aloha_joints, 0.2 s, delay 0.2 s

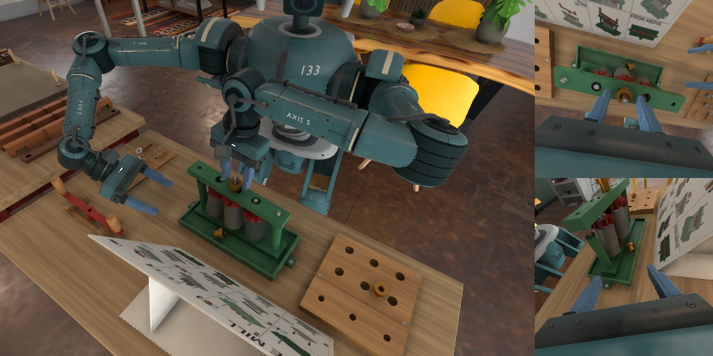R joints 92 65 -113 97 -29 64 -99, 401 -201 916, -21 82 -53, 97 24 -1, 80. L joints 103 17 -86 112 100 -89 86, 351 -13 1017, 7 -8 -99, -15 -99 7, 44. Torso joints 359. Base. Camera 740 201 1475, -66 -24 -72, -38 92 5
[1.801, 0.305, -1.498, 1.949, 1.750, -1.549, 1.509, 0.40, 1.614, 1.142, -1.969, 1.701, -0.501, 1.124, -1.719, 0.73, 0.359, 0.000, 0.000, 0.000]

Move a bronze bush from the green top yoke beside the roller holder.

[1.783, 0.302, -1.513, 1.952, 1.728, -1.536, 1.512, 0.40, 1.614, 1.142, -1.969, 1.701, -0.501, 1.124, -1.719, 0.73, 0.359, 0.000, 0.000, 0.000]
